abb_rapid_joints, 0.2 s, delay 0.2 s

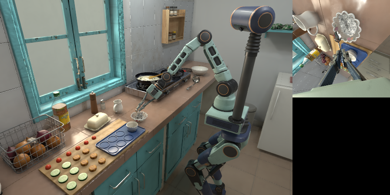R joints 13 31 47 122 7 -4 -100, 502 340 128, 41 56 -71, -76 -21 -61, 6. Torso joints 320. Base. Camera -195 1278 750, 51 -75 -42, -83 -57 0
MoveAbsJ [12.9,30.8,47.4,122.1,7.4,-4.0,-100.1], vmax, fine, tool0;
g_MoveTo 5.9;
Set_torso [319.8];
Set_base [0.0,0.0,0.0];

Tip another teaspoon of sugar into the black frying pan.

MoveAbsJ [6.6,31.4,43.5,121.5,8.6,-5.1,-99.3], vmax, fine, tool0;
g_MoveTo 0.0;
